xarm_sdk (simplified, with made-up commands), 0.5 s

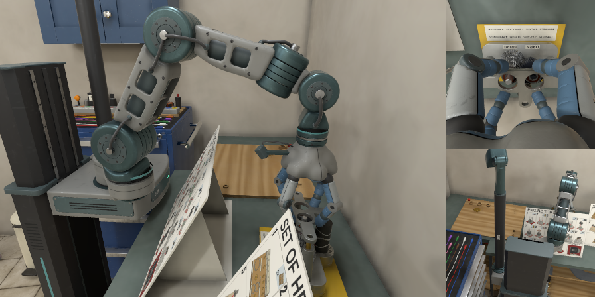R 567 -179 952, 0 0 -100, 71 70 0, 61, tips 0 -39 156, 40 0 157, 0 41 157, -41 0 157. Base. Camera 447 -700 1292, -10 93 -36, 99 11 0
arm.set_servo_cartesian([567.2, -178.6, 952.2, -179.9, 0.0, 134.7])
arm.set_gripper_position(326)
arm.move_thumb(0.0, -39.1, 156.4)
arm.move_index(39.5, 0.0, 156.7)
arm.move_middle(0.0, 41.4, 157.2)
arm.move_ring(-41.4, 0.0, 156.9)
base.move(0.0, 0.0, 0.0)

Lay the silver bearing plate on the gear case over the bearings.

arm.set_servo_cartesian([568.1, -176.5, 948.9, -179.9, 0.1, 134.2])
arm.set_gripper_position(248)
arm.move_thumb(0.0, -20.8, 150.0)
arm.move_index(11.5, 1.0, 145.7)
arm.move_middle(-2.0, 10.4, 145.2)
arm.move_ring(-11.4, 1.0, 145.0)
